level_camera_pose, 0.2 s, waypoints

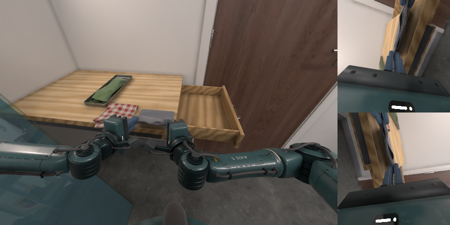R -4 320 346, -27 21 94, 3 -97 23, 4. L -124 320 362, 32 23 92, -3 97 -23, 4. Base. Head 2 38. Camera 1181, 0 61 79, 100 0 0
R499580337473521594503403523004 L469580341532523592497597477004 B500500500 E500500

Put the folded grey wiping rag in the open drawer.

R499576338473532591505406534004 L469576342531535589494594465004
